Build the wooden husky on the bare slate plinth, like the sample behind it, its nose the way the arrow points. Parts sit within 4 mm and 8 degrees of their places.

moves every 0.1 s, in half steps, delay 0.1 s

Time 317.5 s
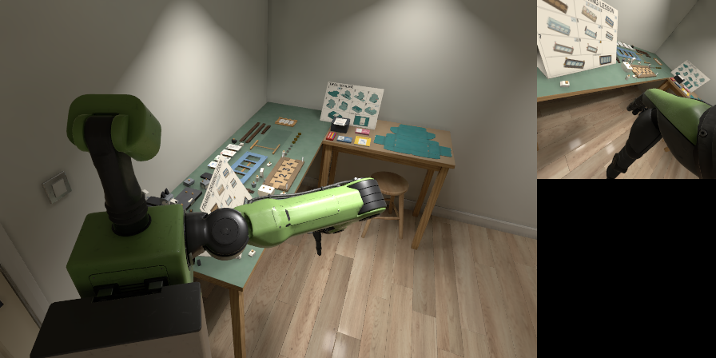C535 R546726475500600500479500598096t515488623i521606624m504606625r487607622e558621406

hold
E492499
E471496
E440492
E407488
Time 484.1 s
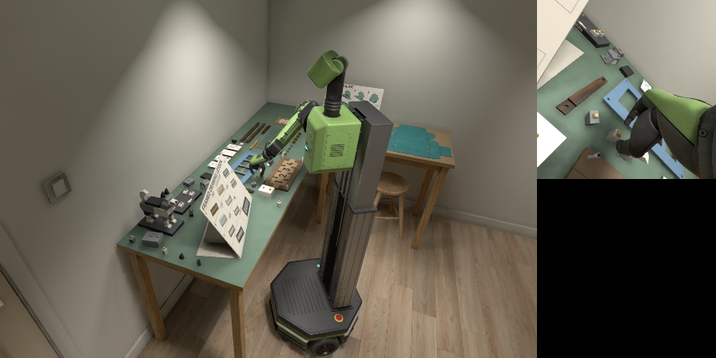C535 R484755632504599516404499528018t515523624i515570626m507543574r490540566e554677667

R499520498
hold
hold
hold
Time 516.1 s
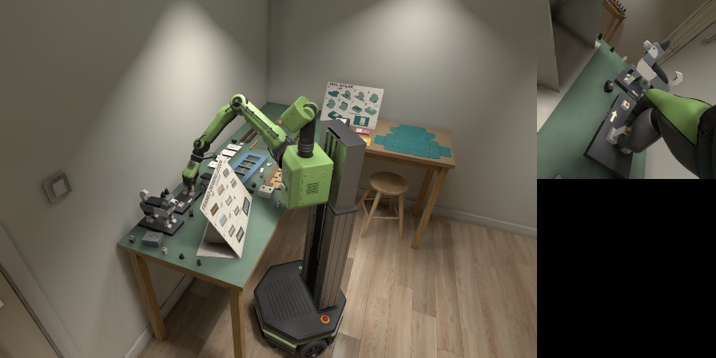C535 R401749591484599503465497407004t515532624i516558626m507545563r490543556e464654634

R499506498501502502500
R499506498503502501500
R499506498503504501500
R500504500
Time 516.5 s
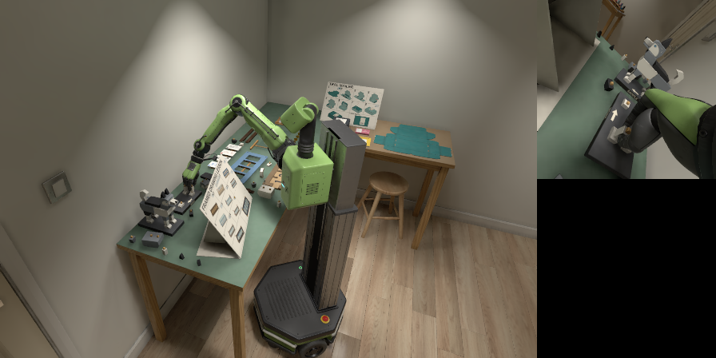C535 R400751591483599505463498407004t515532624i516558626m507545563r490543556e464655634

R502502499
hold
hold
hold
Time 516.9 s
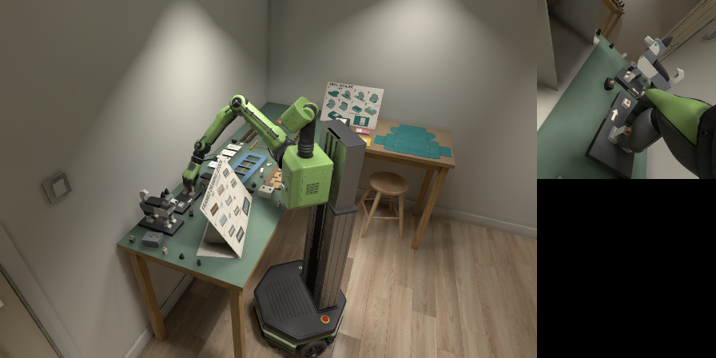C535 R400751590483598505462498408004t515532624i516558626m507545563r490543556e463655634

hold
R500502500501502497500
R499504498502506495500
R499506498503506497500
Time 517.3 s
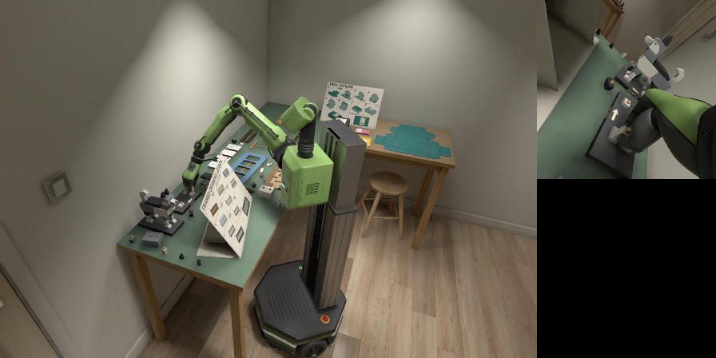C535 R400752590484599505461499408004t515532624i516558626m507545563r490543556e463655634

R500506500
hold
hold
hold
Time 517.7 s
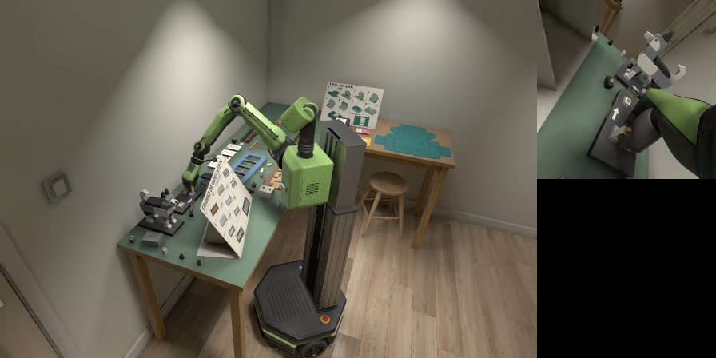C535 R400752590485599507459500409004t515532624i516558626m507545563r490543556e462654632

Rt501509497i501491497
Rt500503499i500497499
Rt500499500i500501500
Rt500498500i500502500
Rt500497500i499503500
Rt500496500i499504500
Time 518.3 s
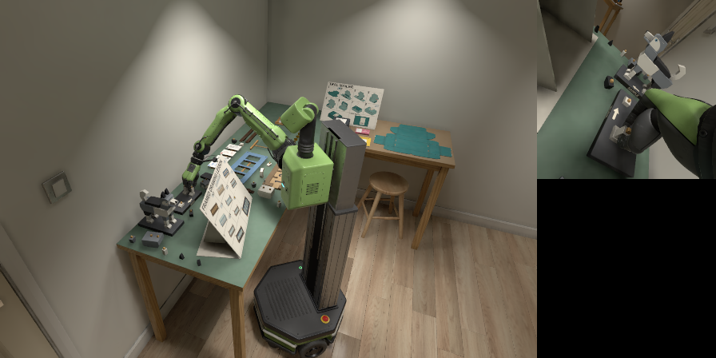C535 R400752590485599507459500409007t515530624i516560626m507545563r490543556e462654632

Rt500494500i499509499m500499505r500499504
Rt500497500m500499504r500499505
Ri500505500m499499508r500499506
Rm499500504r500499506
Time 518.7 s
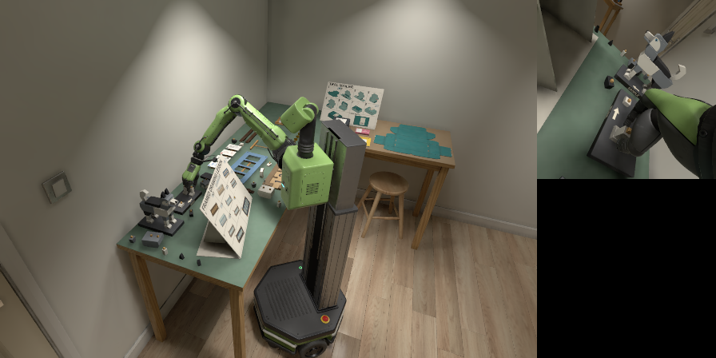C535 R400753590485599507459500409015t515525624i515567625m507544566r490542559e462654632

R500498500m500501504r500499505
R500492500499498498500m500500502
R500484500497494497500m500500502
R498474501495492498500m500500502
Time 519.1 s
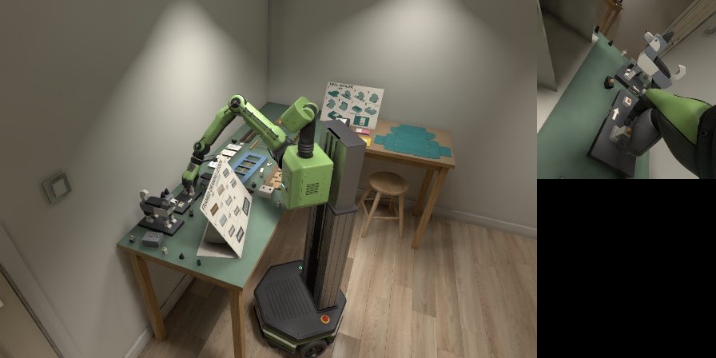C535 R400752590486599506460500408016t515525624i515569626m506544571r490540565e462654632

R499466503492490497500m500500502
R499462503494488496500m500500502
R499466503494490496500
R500478500497494497500
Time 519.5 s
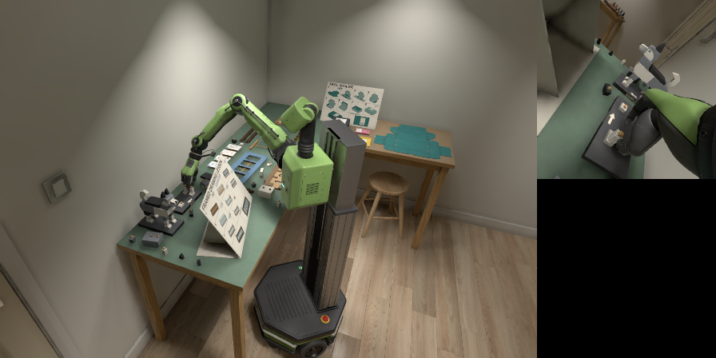C535 R400745591488599500468496405016t515525624i515569626m506544574r490540566e464653634

hold
hold
hold
hold
R500486496498504494500t500497500i500502500
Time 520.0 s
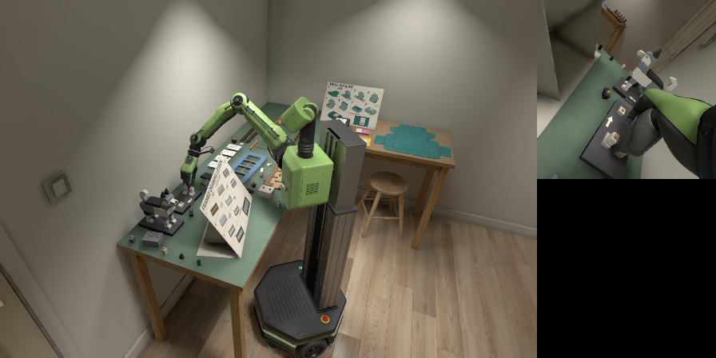C535 R400743591489599499469496405016t515525624i515569626m506544574r490540566e464652634

R503472492493510488500
R503456488488514483500
R505446487487518479500
R507442486485520476500
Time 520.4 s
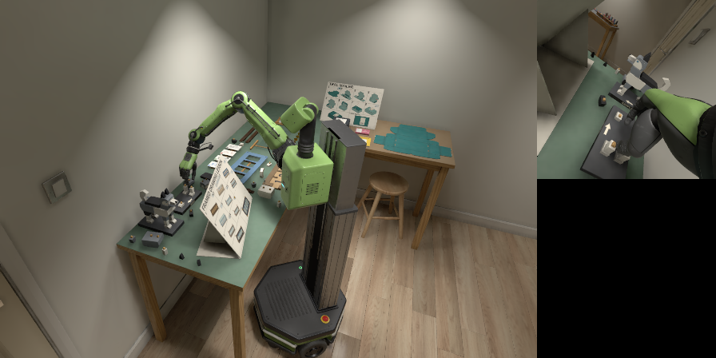C535 R401736589499600493461493408020t515522624i515571626m506544574r490540566e465651633

R509440485487520475500
R510440487487518475500
R512440488487518475500
R513440490489518474500
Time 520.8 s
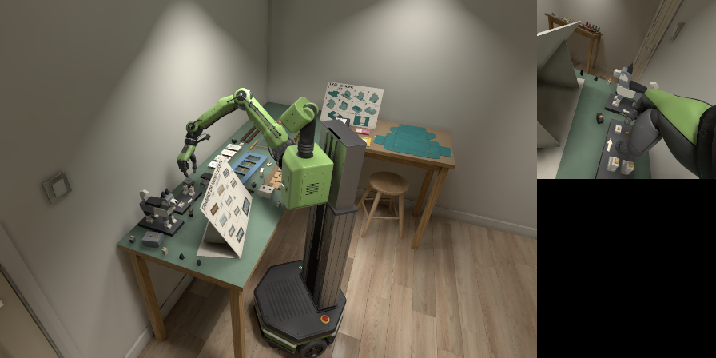C535 R404722585517597482446494416020t515522624i515571626m506544574r490540566e469645633

R514440492491518473500
R512454493493514479500
R509470496495510487500
R504486500497504493500
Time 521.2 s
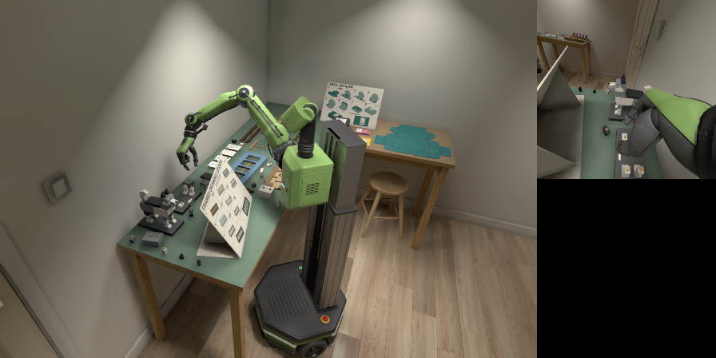C535 R407712583529592475437498422020t515522624i515571626m506544574r490540566e471643632

R503494501
hold
hold
hold
B501500501
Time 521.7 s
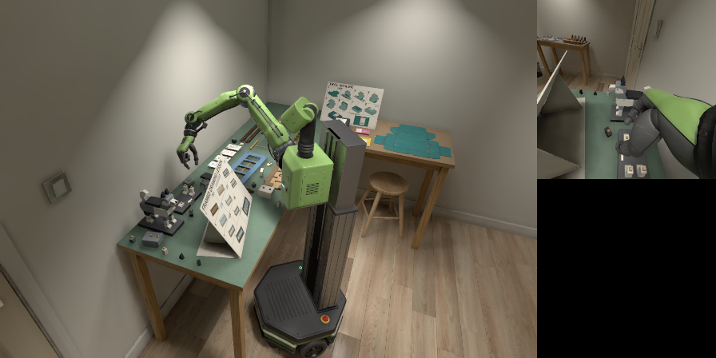C535 R407711583530592474437499423020t515522624i515571626m506544574r490540566e471642632

B505500511
B511500526
R496502495 B516500535
B515500528
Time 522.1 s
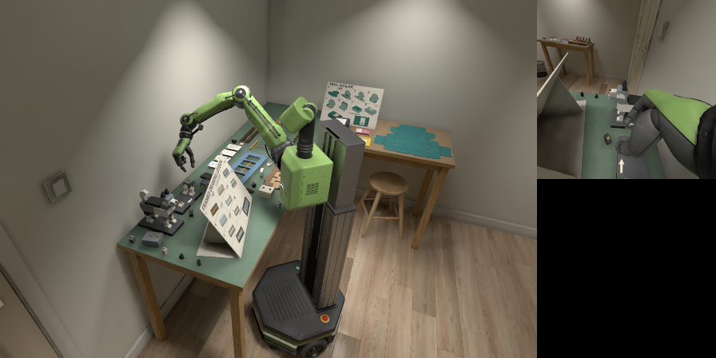C535 R403711574531592475441498419020t515522624i515571626m506544574r490540566e465642628

B509500512
hold
hold
hold
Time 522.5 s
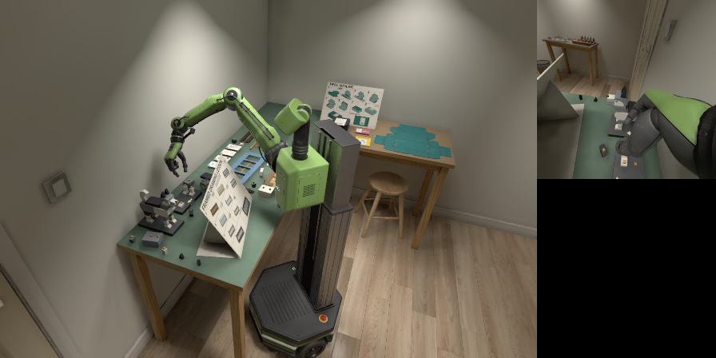C535 R398711568532592477444499417020t515522624i515571626m506544574r490540566e457642622

hold
hold
hold
hold
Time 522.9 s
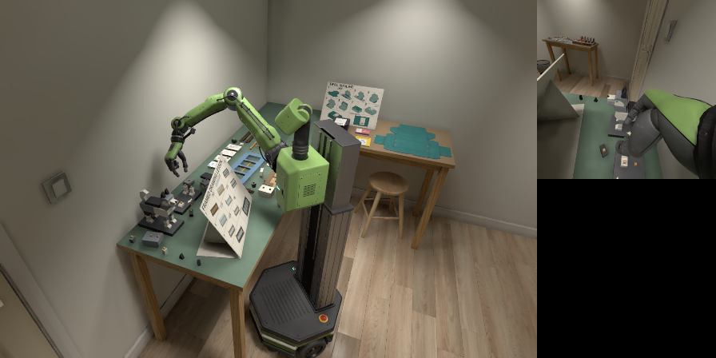C535 R398711567533592477444499417020t515522624i515571626m506544574r490540566e457642622

hold
hold
R498522492501508497500
R497544484503518495500
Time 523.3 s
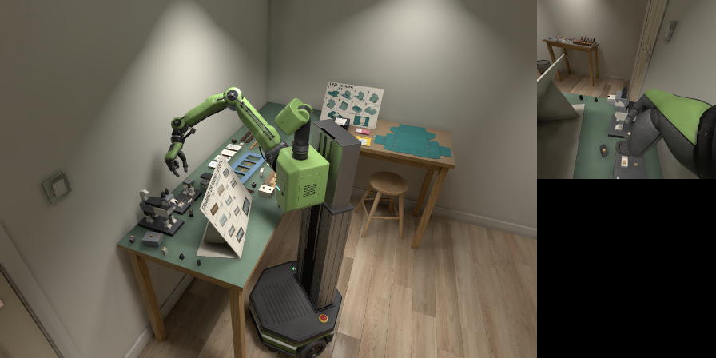C535 R398711567532592477444499417020t515522624i515571626m506544574r490540566e457642622

R497566478501528491500
R497576478501532491500
R502582479503534491500
R507580481503536491500
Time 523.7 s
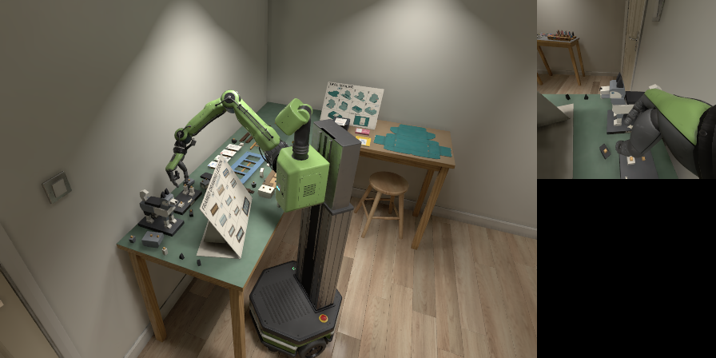C535 R398728562533590471426505432020t515522624i515571626m506544574r490540566e453646621

R509578482501536491500
R512574486501536491500
R518572490501536491500
R520568492502534493500
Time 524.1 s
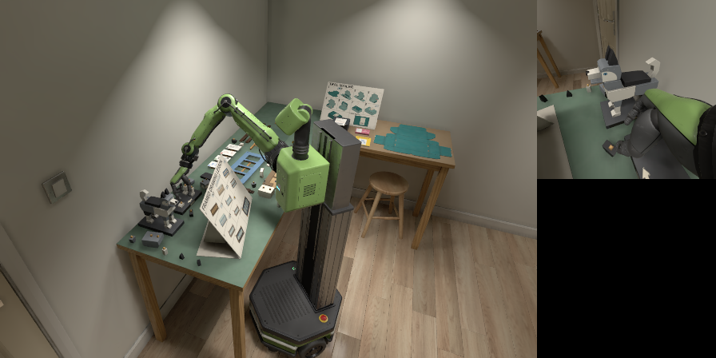C535 R401744559531588463412512454020t515522624i515571626m506544574r490540566e450651621

R517552495503528495500
R512532498501518497500
R506516500
R502504499500502500500
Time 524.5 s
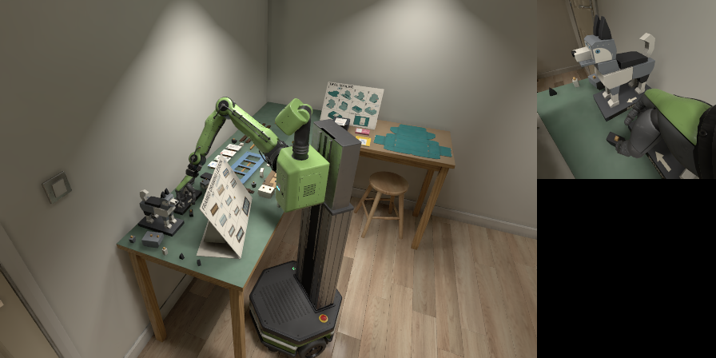C535 R403752558527587460406514468020t515522624i515571626m506544574r490540566e448654621

hold
hold
hold
R505514494506508498500
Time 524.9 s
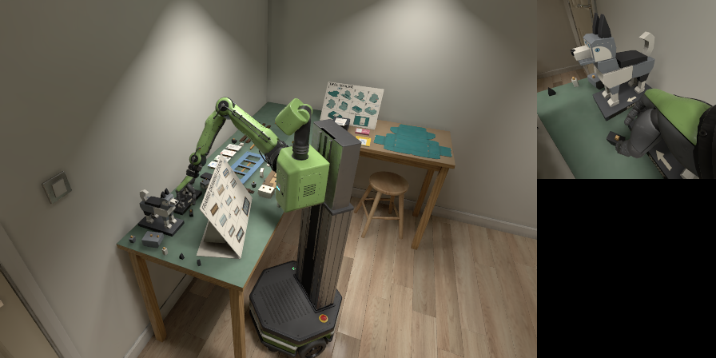C535 R403752558527587460406514468020t515522624i515571626m506544574r490540566e448654621

R507530489512514498500
R510540484519512500500
R511540482522504504500
R510528484518500503500
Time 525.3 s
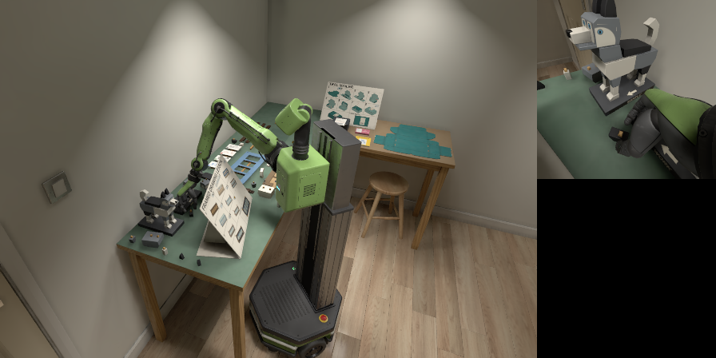C535 R405758556525591467404517476020t515522624i515571626m506544574r490540566e444652613

R506516492509500501500
R501506497504500501500
hold
hold
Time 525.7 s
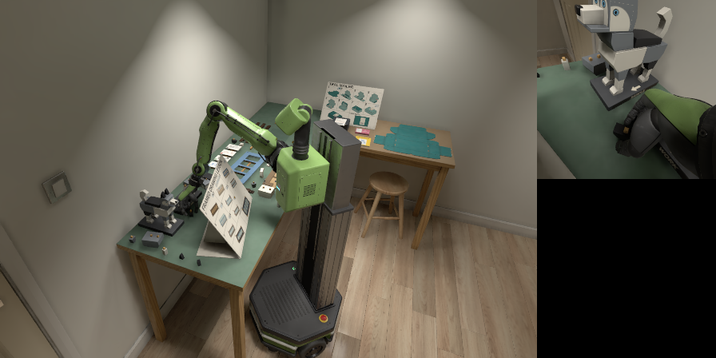C535 R406762555524593473404518477020t515522624i515571626m506544574r490540566e440650604

Rt501504500i500495500
Rt501505500i500494500
Rt500505500i500494499
Rt500504500i500493499
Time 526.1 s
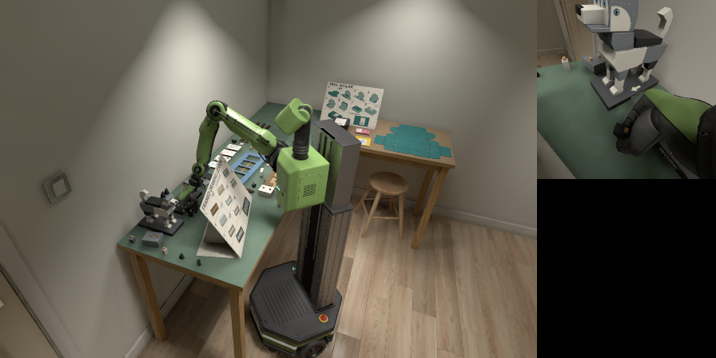C535 R406762555524593473404518477014t515526624i515566626m506544574r490540566e440650604

Rt500504500i500494500
Ri500496500
Rt500504500i501496500
Rt500501499i501498499
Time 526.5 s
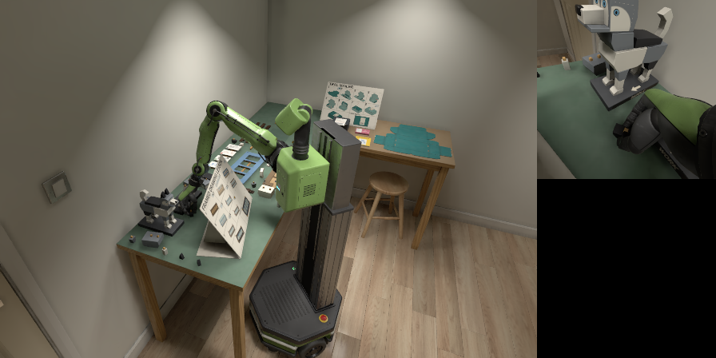C535 R406762555524593473404518477008t515529624i516561626m506544574r490540566e440650604

Rt500505498i501494498m500500499r500500499
Rt500509497i501490496m500500497r500500497
Rt501511498i501489497
R500498500497504499500t501510498m500500497r500500497
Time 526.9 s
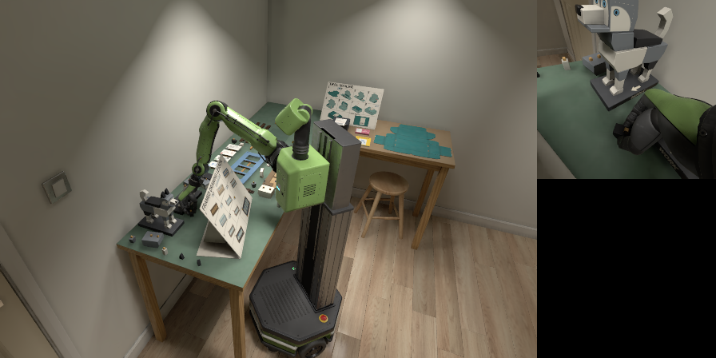C535 R406762555524593473404518477006t515530624i516559625m506544572r490541564e440650604

R498494501495506497500m500500497r500500497
R499486503494500500500m500500497
R501478502492494502500m500500497r500500497
R501462502490484501500
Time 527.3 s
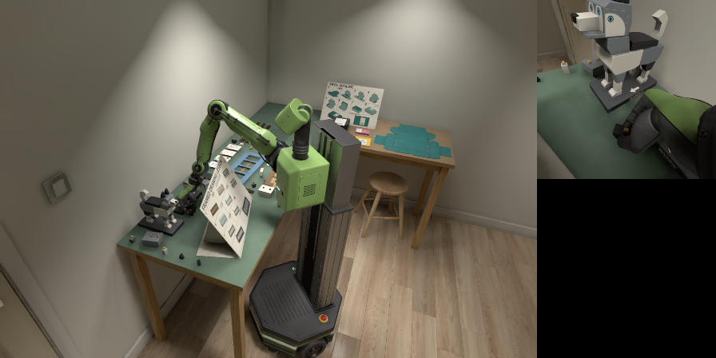C535 R405760555524592470404517477006t515531624i516559625m507544569r490541561e441650606

R500452500485478500500m500500497r500501497
R498464501489484499500
R500486500
Rm500500497r500501498
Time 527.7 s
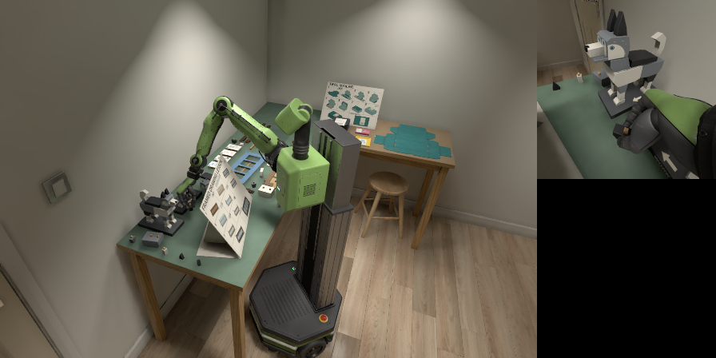C535 R406752555527590466407515465006t515531624i516559625m507544566r490541557e446650615

hold
hold
R501496502
R500488500
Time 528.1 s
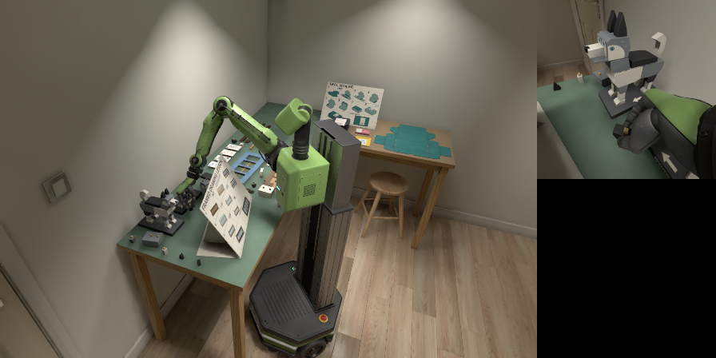C535 R406752555528590466407515465006t515531624i516559625m507544563r490542556e446650615

R500480500e501482502
R502472499e501474502
R502466499e500466500
R500458500e501460502
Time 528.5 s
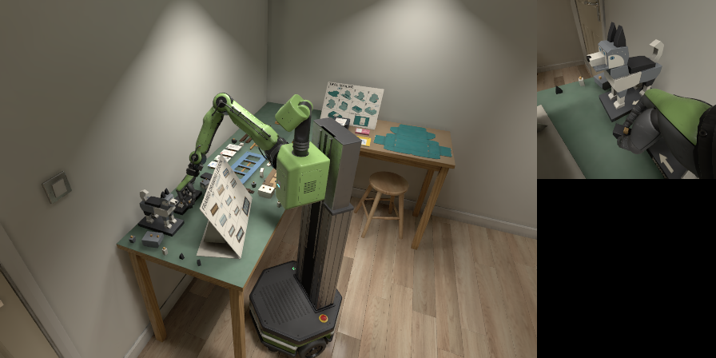C535 R406747555528590466407515465006t515531624i516559625m507544563r490542556e446646615

R500452500e503456501
R500444500e504452505
R502444499e504452505
R501448502e503454503
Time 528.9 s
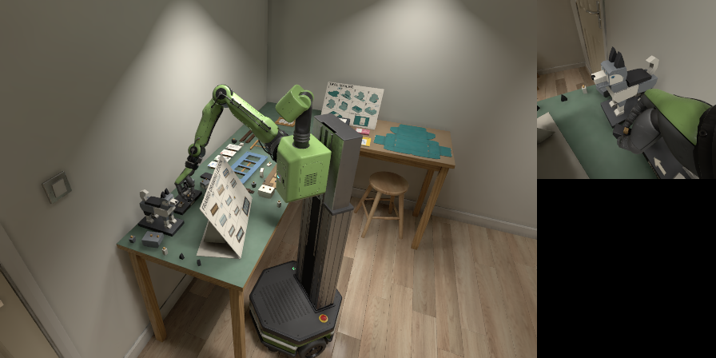C535 R405735554528590465408515465006t515531624i516559625m507544563r490542556e447634616

R503450501e501454502
R501452502e501454502
R503452501e501456502
R503452503e501456502
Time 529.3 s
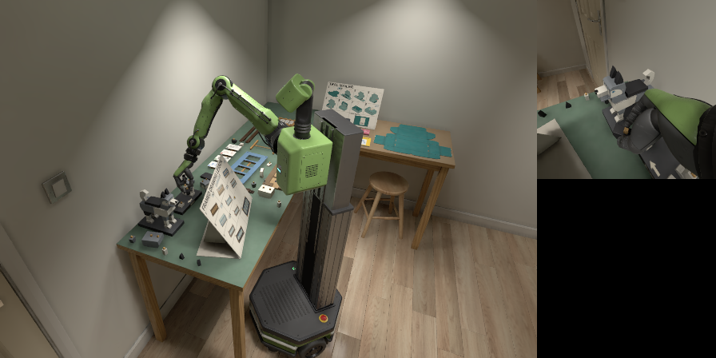C535 R405725554528589465408515465006t515531624i516559625m507544563r490542556e447624616

R503450501e501454502
R501452502e500454500
R501452502e500456500
R503452501e501456502
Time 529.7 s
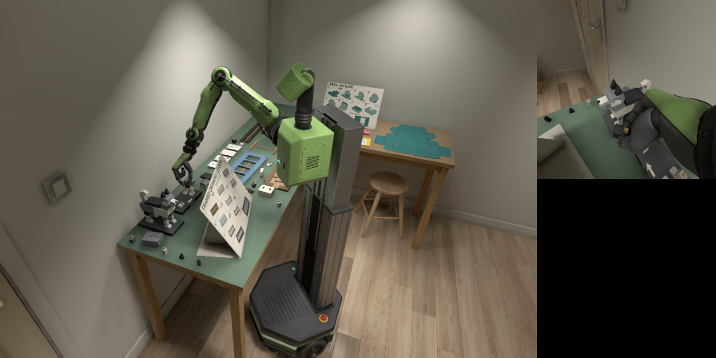C535 R405715554528589465408515465006t515531624i516559625m507544563r490542556e447614616

R503452501e501456502
R503452501e501454502
R501452502e501456502
R501452502e501456502
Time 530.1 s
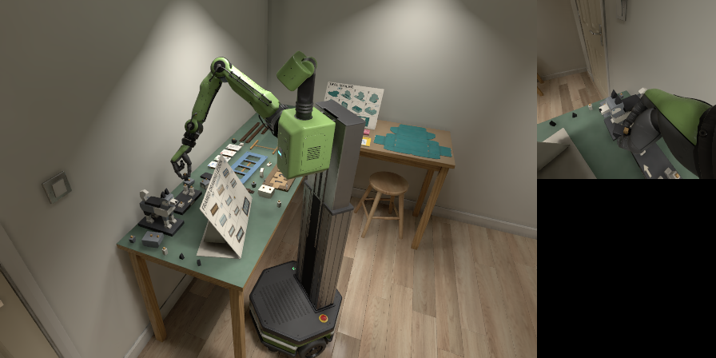C535 R405705554528589465408515465006t515531624i516559625m507544563r490542556e447604616

R503450501e503454501
R503450501e501454502
R503450501e501454502
R503452501t502510497m500501499r500501500e501456502
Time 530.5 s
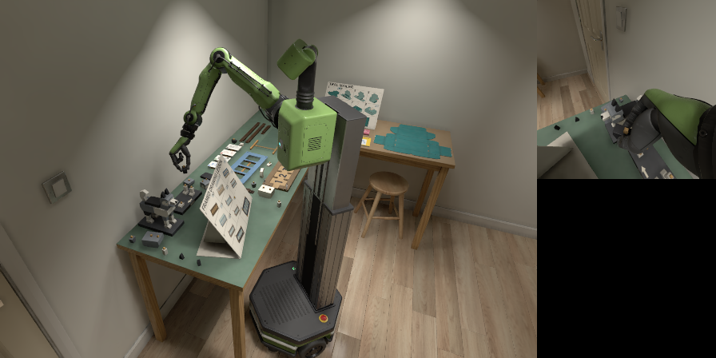C535 R405695554528589465408515465006t515531624i516559625m507544563r490542556e447594616

R503450501e501454502
R501452502e501456502
R501452504e501456502
R503452501e500456500
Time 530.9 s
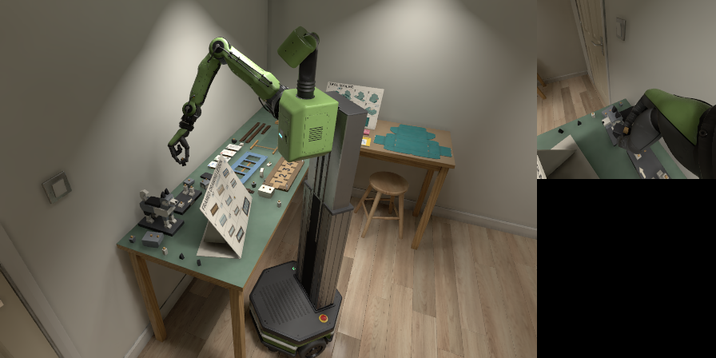C535 R405686554528589465408515465006t516531624i516559625m507545562r490543556e447586616

R503452501e500454500
R503456501e500456500
R501462502e497458499
R501470502e497466499
